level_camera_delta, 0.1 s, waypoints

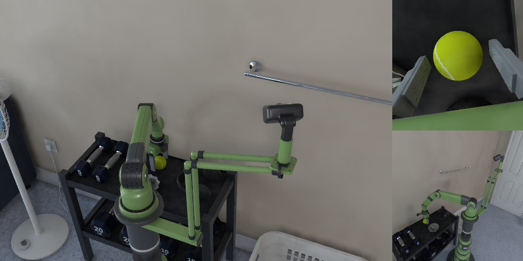R -223 1462 1587, -3 100 2, 52 0 85, 88. Camera 2117, -2 63 78, 100 3 0

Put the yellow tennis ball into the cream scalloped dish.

R499504500500500500469
